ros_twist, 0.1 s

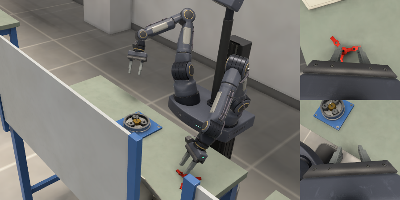R 299 -363 176, 47 33 -82, 57 -82 0, 48. L 556 306 57, 45 -18 -87, -38 -93 0, 46. Base. Camera 1565 1103 1208, -59 -61 -53, -74 67 5

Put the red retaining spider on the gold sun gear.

right_twist: {linear: {x: 0.000, y: 0.003, z: 0.001}, angular: {x: 0.00, y: 0.00, z: 0.00}}
right_gripper: {position: 0.048}
left_twist: {linear: {x: 0.025, y: 0.042, z: -0.006}, angular: {x: 0.01, y: -0.01, z: 0.14}}
left_gripper: {position: 0.046}
cmd_vel: {linear: {x: 0.000, y: 0.000}, angular: {z: 0.00}}
